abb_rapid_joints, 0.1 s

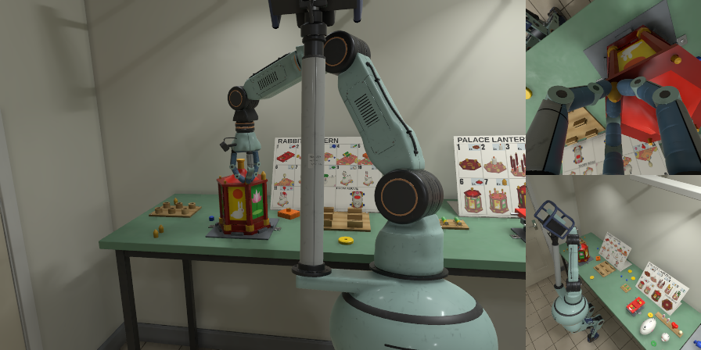R joints -64 21 88 -10 67 36, 232 456 990, 0 0 -100, 85 53 0, 10, tips 0 -11 145, 11 7 145, -12 7 145. Torso joints 178. Base. Camera -961 97 1274, 95 24 -21, 24 -97 -4
MoveAbsJ [-63.7,20.5,87.6,-10.4,67.2,35.5], vmax, fine, tool0;
g_MoveTo 9.6;
Set_thumb [0.0,-10.9,144.8];
Set_index [11.2,7.2,145.0];
Set_middle [-12.1,7.3,144.8];
Set_torso [177.7];
Set_base [0.0,0.0,0.0];

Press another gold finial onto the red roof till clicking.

MoveAbsJ [-63.7,20.6,87.6,-10.3,67.1,35.5], vmax, fine, tool0;
g_MoveTo 0.0;
Set_thumb [0.0,0.5,138.3];
Set_index [-3.7,-2.3,135.5];
Set_middle [3.3,-1.7,135.4];
Set_base [-0.1,0.1,0.0];
